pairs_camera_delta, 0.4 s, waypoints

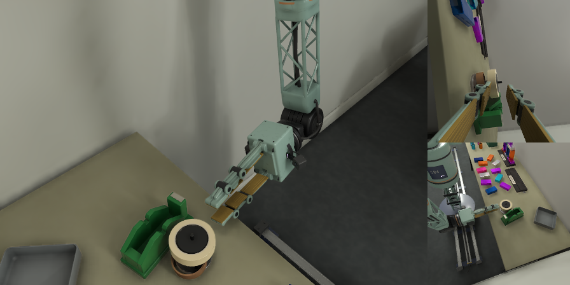R 15 136 789, -63 57 -52, -24 -78 -58, 40. Camera 742, 0 -70 -71

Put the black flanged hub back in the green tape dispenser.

position x=-17 y=+16 z=+7 rotation rx=+6.4 ry=-13.6 rz=+2.5 grip=-1
